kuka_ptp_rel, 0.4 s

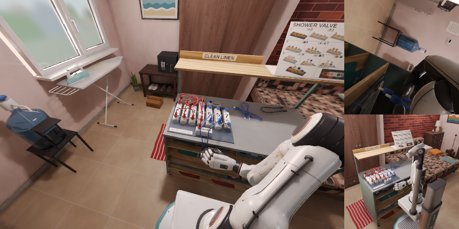R joints 36 37 137 51 92 77, 482 32 814, 86 42 -28, -44 90 -3, 11, tips 25 44 155, 25 90 157, 9 62 106, -14 57 94, -30 55 84. Torso joints 470. Base. Head 14 43. Camera 21 175 1541, 71 17 -69, 23 -97 0

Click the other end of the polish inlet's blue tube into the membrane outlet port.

PTP_REL {A1 -2.87, A2 1.36, A3 -1.14, A4 3.06, A5 -0.42, A6 0.00}
